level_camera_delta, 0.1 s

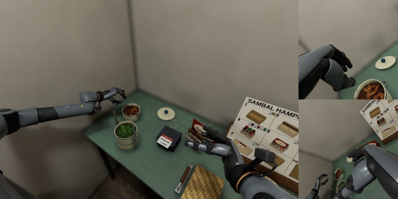R 141 379 264, -74 19 65, 66 41 63, 96, tips 17 -13 122, 29 106 123, 6 107 125, -18 107 121. L -199 620 738, 47 82 31, -64 56 -53, 26, tips 17 -26 124, 25 -68 125, 6 -68 125, -14 -68 121. Base. Camera 1627, -2 65 76, 100 3 0

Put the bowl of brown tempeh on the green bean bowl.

R500500500500500500500t500500500 L497521504500503500499t500500500i500500500m500500500r500500500 B500500500
